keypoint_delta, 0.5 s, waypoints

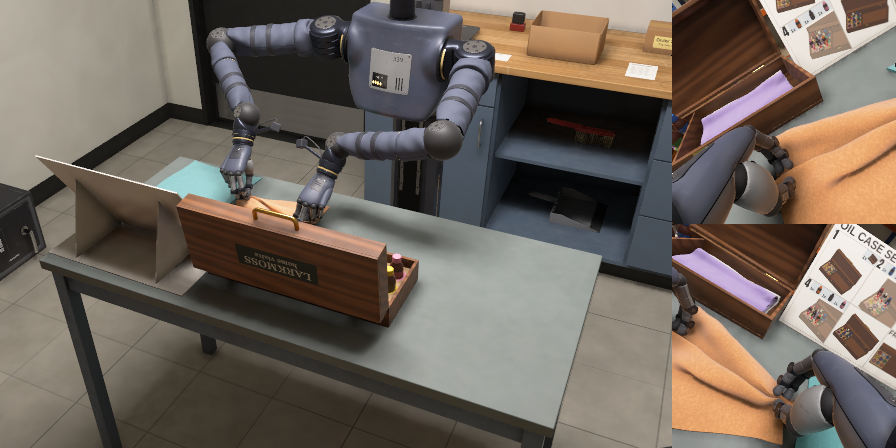R -265 1044 1716, 14 98 -11, -43 -4 -90, 2, tips 16 41 122, 24 58 124, 7 58 124, -10 43 56, -22 42 51. L -99 1068 1615, -17 98 5, 46 3 89, 10, tips 16 -38 121, 23 -62 124, 7 -65 123, -10 -40 59, -21 -40 53. Base. Camera 1885, -1 56 83, 100 1 0

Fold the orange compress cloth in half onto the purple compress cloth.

R500500500498500496502501504t501512495i499494498m499494497r500499500l500500500 L500500500495500491505501509t501489497i500507499m499510499r499499497l500499498 B500500500
